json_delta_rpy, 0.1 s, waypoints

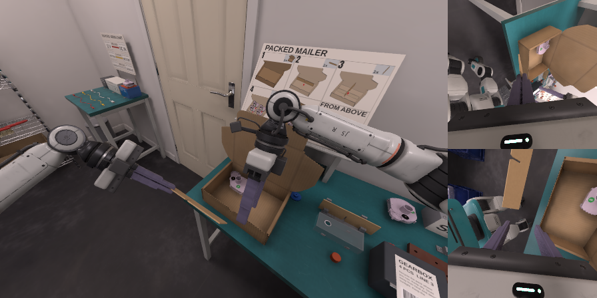R 371 -59 186, -35 22 -91, 78 -47 -41, 66. L 445 163 173, -1 -75 -66, 71 -47 52, 2. Base. Head 0 39. Camera 156 1 562, 77 1 -64, 1 -100 0

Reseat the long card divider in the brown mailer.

{"right": {"position": {"x": 20.1, "y": -67.2, "z": -17.7}, "rotation": {"roll": -11.3, "pitch": -17.1, "yaw": 13.0}}, "left": {"position": {"x": 22.6, "y": 5.2, "z": -10.0}, "rotation": {"roll": 10.1, "pitch": 13.1, "yaw": 9.7}, "grip": 0.00}, "head": {"pan": 0.8, "tilt": 0.2}}
